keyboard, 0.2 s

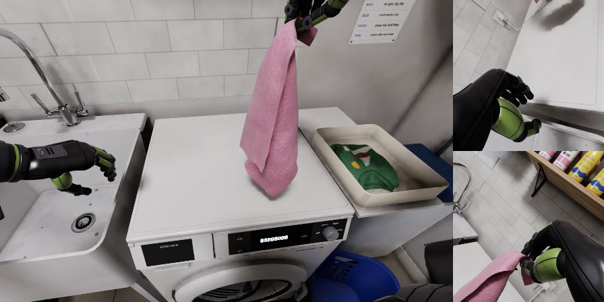R 111 56 363, -34 84 43, -52 -55 66, 0, tips 15 41 123, 21 56 125, 4 57 125, -12 53 121, -28 55 110. L -283 341 274, -2 97 23, -70 15 -70, 35, tips 15 -22 124, 21 -72 125, 4 -71 125, -12 -72 122, -27 -74 109. Base. Head -18 42. Camera 1318, 0 67 74, 100 0 0

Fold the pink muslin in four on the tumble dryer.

R> a3 r5 s8 i1 q2 x1
